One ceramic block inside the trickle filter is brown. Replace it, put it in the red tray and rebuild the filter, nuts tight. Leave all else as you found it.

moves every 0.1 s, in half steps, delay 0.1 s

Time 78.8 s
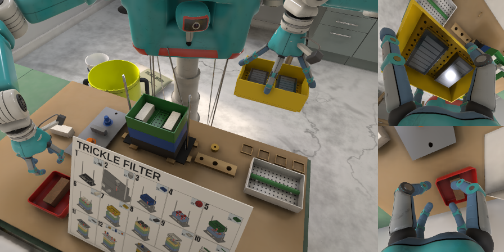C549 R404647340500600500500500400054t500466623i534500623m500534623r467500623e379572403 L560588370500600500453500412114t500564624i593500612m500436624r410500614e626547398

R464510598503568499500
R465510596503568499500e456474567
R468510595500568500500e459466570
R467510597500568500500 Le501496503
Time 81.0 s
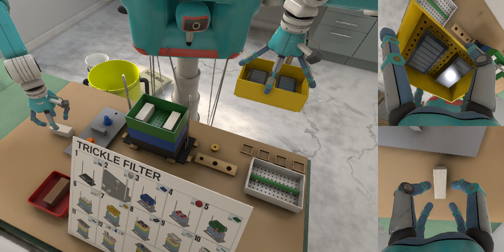C549 R390657384500600500413500451054t500466623i534500623m500534623r467500623e360563435 L560588370500600500453500412114t500564624i593500612m500436624r410500614e626546398

R501540503 Lt500466499m500548495
R499528502
R500512500500500500500
R500502500
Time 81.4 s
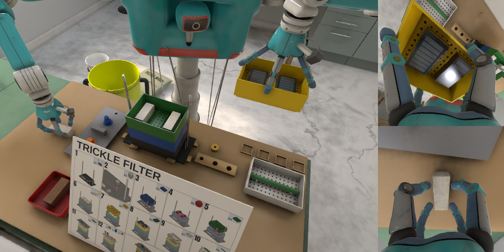C549 R390665384500600500413500451054t500466623i534500623m500534623r467500623e361567434 L560588370500600500453500412114t500563624i593500612m500436624r410500614e626546398

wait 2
Rt500504500i495500500m500495500r505500500
hold
Rt500504500i495500500
Rt500504500i495500500m500495500r505500500
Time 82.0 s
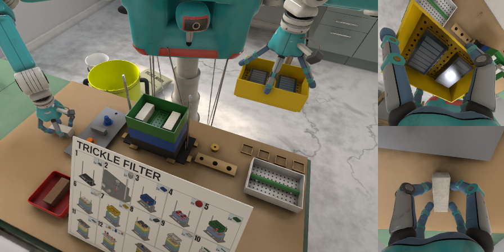C549 R390665384500600500413500451047t500470623i530500623m500530623r470500623e361567433 L560588370500600500453500412114t500563624i593500612m500436624r410500614e626546398

Rt500504500i499500500m500499500r500500501
Rt500501500i496500499m500497499r503500499
Rt500505498i490500496m500490496r510500496
Rt500509497i483500494m500484494r516500494
R499488502t500511496i483500494m500483494r516500494
